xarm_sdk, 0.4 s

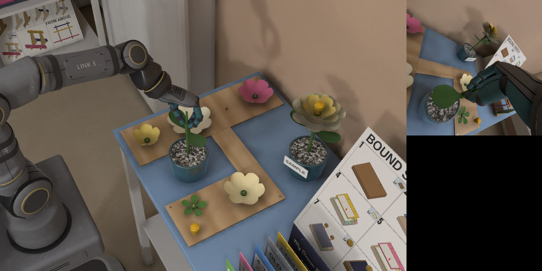R 448 -20 964, 1 -7 -100, 78 -63 5, 5, tips 12 30 104, 18 46 105, 4 49 105. Camera 97 -735 1859, 31 56 -77, 87 -49 -1
arm.set_servo_cartesian([448.1, -19.8, 964.3, 177.0, 2.4, 50.9])
arm.set_gripper_position(50)
arm.move_thumb(12.2, 30.1, 103.9)
arm.move_index(17.7, 46.2, 104.8)
arm.move_middle(3.8, 48.7, 105.1)

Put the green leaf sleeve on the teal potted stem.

arm.set_servo_cartesian([448.2, -19.6, 964.3, 177.0, 2.4, 51.0])
arm.set_gripper_position(74)
arm.move_thumb(12.2, 29.2, 103.9)
arm.move_index(17.8, 47.6, 104.6)
arm.move_middle(3.5, 50.4, 105.2)
